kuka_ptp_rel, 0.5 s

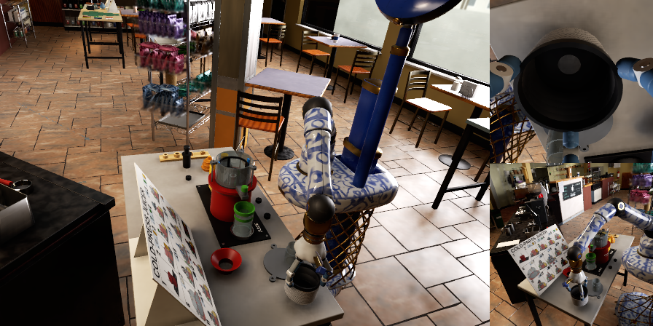R joints -45 51 20 79 -19 54 112, 359 469 102, 0 0 -100, 74 -67 0, 95, tips 0 -58 147, 46 26 147, -48 27 147. Torso joints 490. Base. Camera 834 1052 878, -34 -80 -50, -94 34 9

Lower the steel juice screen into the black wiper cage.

PTP_REL {A1 10.49, A2 -15.24, A3 3.54, A4 12.90, A5 3.46, A6 2.37, A7 -7.13}
GRIP(80.3)
